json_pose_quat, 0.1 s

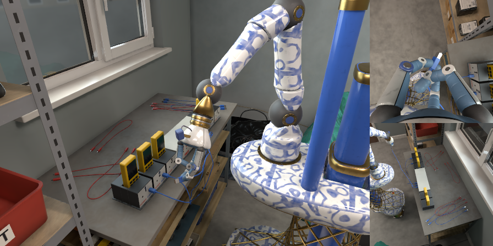R 260 392 1024, 5 55 -83, 80 -52 -29, 12, tips 0 -4 142, -18 -10 95, -4 17 146. Base. Camera -22 894 1501, 43 -77 -47, -88 -46 -4
{"arm": {"position": [0.260, 0.392, 1.024], "rotation": [0.246, -0.859, -0.422, -0.153], "gripper": 0.012, "thumb": [0.000, -0.004, 0.142], "index": [-0.018, -0.010, 0.095], "middle": [-0.004, 0.017, 0.146]}, "base": [0.000, 0.000, 0.000]}

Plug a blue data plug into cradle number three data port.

{"arm": {"position": [0.253, 0.394, 0.966], "rotation": [0.300, -0.861, -0.391, -0.126], "gripper": 0.013, "thumb": [0.000, 0.013, 0.130], "middle": [0.005, -0.009, 0.135]}}
